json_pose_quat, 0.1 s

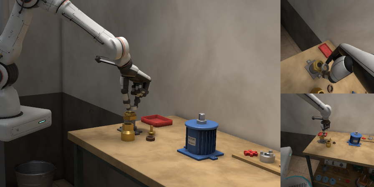R 536 294 129, 2 -1 -100, 15 99 -1, 17, tips 22 41 176, 22 94 178, 9 64 89, -14 61 79, -31 59 72. Base. Camera 1475 -1475 585, -44 87 -20, 89 46 2
{"arm": {"position": [0.536, 0.294, 0.129], "rotation": [0.010, 0.076, 0.997, -0.005], "gripper": 0.017, "thumb": [0.022, 0.041, 0.176], "index": [0.022, 0.094, 0.178], "middle": [0.009, 0.064, 0.089], "ring": [-0.014, 0.061, 0.079], "little": [-0.031, 0.059, 0.072]}, "base": [0.000, 0.000, 0.000]}

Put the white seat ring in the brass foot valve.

{"arm": {"position": [0.518, 0.310, 0.120], "rotation": [0.005, 0.042, 0.999, -0.001], "gripper": 0.001, "thumb": [0.023, 0.051, 0.174], "index": [0.023, 0.085, 0.176], "ring": [-0.014, 0.062, 0.079]}}
